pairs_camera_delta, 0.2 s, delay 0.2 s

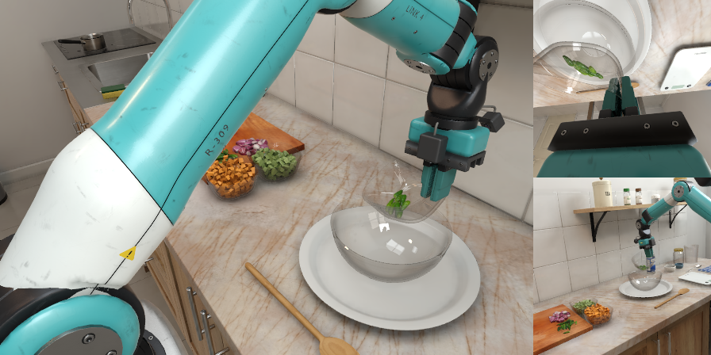R 257 18 607, -2 91 41, 63 33 -71, 5. Camera 553, -6 -85 -53

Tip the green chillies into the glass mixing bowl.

position x=-6 y=+3 z=+4 rotation rx=-1.5 ry=+6.4 rz=-9.9 grip=-5
